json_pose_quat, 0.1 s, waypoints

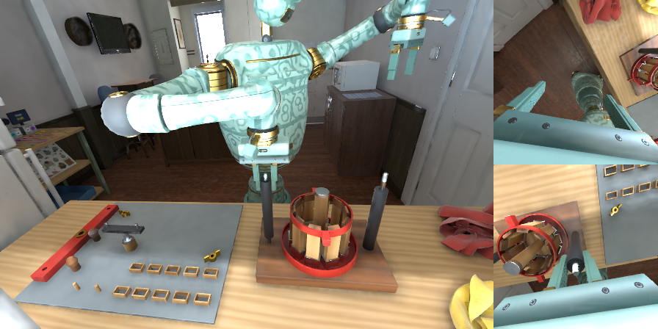R 363 -293 237, -1 1 -100, -69 -72 0, 28. L 398 255 427, 0 0 -100, 0 -100 0, 110. Base. Camera 724 -584 543, -74 49 -47, 59 80 -9
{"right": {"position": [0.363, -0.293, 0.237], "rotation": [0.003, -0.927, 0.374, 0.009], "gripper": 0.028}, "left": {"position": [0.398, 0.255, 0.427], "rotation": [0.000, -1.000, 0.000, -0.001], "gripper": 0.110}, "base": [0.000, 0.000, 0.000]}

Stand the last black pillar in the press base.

{"right": {"position": [0.363, -0.293, 0.210], "rotation": [0.002, -0.927, 0.375, 0.010], "gripper": 0.001}, "left": {"position": [0.398, 0.256, 0.427], "rotation": [0.000, -1.000, -0.001, 0.000]}}
